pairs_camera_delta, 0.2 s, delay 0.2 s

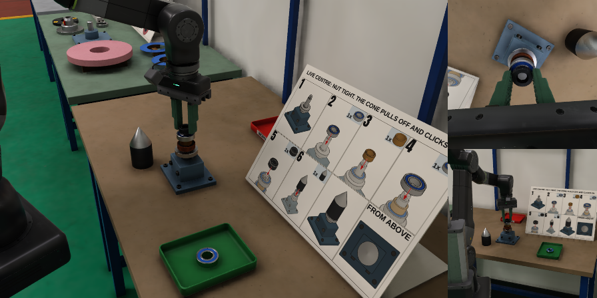R -86 -53 975, -1 86 52, -85 -28 45, 29. Base. Camera 595, 0 -86 -51

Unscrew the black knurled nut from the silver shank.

position x=+0 y=+0 z=+0 rotation rx=+0.2 ry=-32.9 rz=-20.0 grip=-29 | base forward=+0 left=+0 turn_left=+0.0
